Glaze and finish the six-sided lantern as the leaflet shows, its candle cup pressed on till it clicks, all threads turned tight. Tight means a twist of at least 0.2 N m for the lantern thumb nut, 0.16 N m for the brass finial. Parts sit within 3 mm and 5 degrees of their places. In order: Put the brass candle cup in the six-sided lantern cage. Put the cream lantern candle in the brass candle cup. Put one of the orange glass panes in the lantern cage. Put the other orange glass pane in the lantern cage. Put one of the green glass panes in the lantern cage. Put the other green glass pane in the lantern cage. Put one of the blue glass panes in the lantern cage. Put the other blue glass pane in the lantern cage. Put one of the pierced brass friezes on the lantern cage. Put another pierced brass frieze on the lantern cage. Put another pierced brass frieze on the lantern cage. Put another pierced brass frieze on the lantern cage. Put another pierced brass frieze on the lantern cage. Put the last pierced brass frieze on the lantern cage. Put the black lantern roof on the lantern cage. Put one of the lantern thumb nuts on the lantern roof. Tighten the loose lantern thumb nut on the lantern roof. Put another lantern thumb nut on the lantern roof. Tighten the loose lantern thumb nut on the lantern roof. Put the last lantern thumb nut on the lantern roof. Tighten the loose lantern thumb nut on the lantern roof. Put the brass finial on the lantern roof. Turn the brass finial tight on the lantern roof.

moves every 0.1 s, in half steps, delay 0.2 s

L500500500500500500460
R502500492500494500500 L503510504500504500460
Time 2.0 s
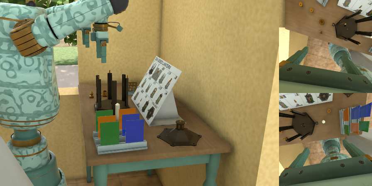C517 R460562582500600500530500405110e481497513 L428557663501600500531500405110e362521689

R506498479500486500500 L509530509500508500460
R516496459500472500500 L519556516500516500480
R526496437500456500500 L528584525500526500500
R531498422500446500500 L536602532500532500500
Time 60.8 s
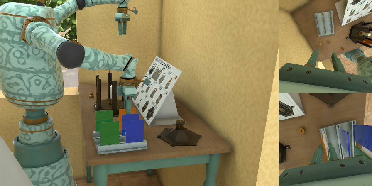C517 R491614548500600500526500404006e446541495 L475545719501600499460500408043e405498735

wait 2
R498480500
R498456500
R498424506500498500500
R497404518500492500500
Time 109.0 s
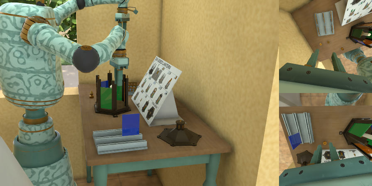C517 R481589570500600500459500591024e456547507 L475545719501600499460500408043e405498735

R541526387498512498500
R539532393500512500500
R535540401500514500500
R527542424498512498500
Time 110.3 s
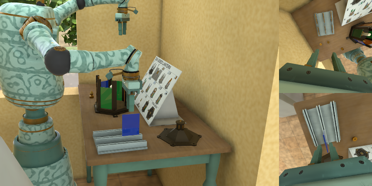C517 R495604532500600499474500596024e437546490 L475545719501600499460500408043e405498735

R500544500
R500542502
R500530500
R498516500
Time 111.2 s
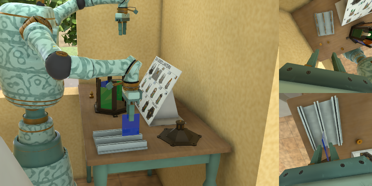C517 R495614532500600499474501596024e437550491 L475545719501600499460500408043e405498735

hold
hold
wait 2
R498478500
R498456502
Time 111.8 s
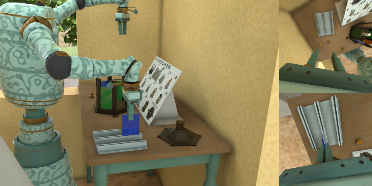C517 R495614532500600499474501596003e437550491 L475545719501600499460500408043e405498735

R495430520500494500500
R491414543500488502500
R487414571498486504500
R484424593496484504500
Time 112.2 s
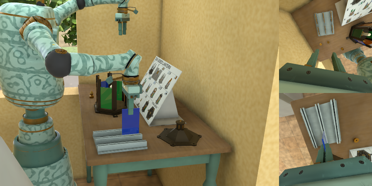C517 R495606534500600499472501596003e437547491 L475545719501600499460500408043e405498735

R483434605496484504500
R481440608498484504500
R481442610498484502500
R481444611498484502500
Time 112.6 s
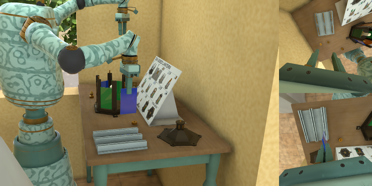C517 R492590552498600497462502592003e448546498 L475545719501600499460500408043e405498735

R479444612498486504500
R479444612500486504500
R481444611500484504500
R481444611498484502500
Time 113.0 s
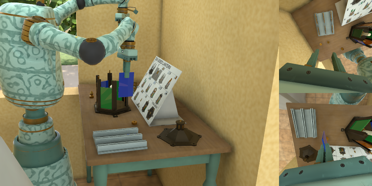C517 R488578575496600496452502587003e462540514 L475545719501600499460500408043e405498735

R479448610498484502500e535442598
R479454612500484504500e525446601
R481472608500482504500e517468601
R483492597500482504500e510494596
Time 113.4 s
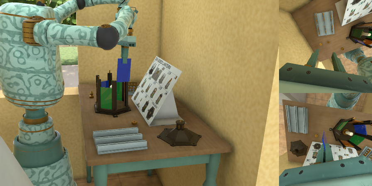C517 R485567599494600493442502581003e472528535 L476545719501600499460500408043e405498735

R490516561500488502500
R496532524502494500500
R498526500
R500508496
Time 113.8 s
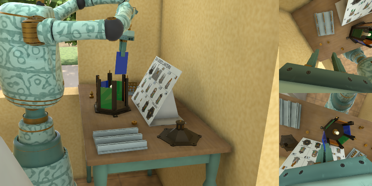C517 R481565619492599492433501574003e475525554 L475545720501600499460500408043e405498735

hold
hold
hold
R498504498
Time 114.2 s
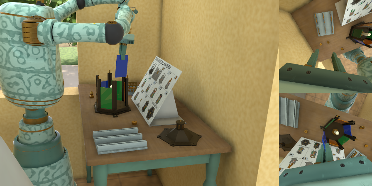C517 R481568619492599493432500573003e475528553 L475545719501600499460500408043e405498735

R498508496498500502500
R498510498
R500508500
R502508502
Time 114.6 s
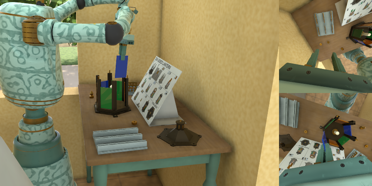C517 R481569619492599492432500573003e475529553 L475545719501600499460500408043e405498735

R504506504
R500504502504500496500
R496504496506500494500
R496506494508500493500
